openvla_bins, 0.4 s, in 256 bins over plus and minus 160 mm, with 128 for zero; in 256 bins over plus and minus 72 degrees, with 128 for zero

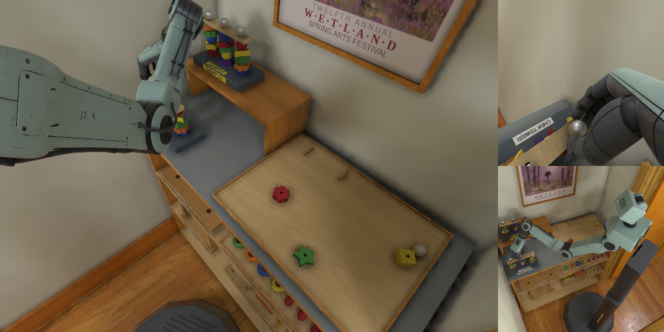R -283 -256 872, -2 63 78, -94 -28 21, 27, tips 19 33 148, 30 79 150, 8 79 150, -13 48 80. Base. Camera 678, 0 -64 -76

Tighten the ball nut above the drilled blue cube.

128 128 128 128 95 89 59 128 128 128 128 128 128 128 128 128 128 128 128 128 128 128
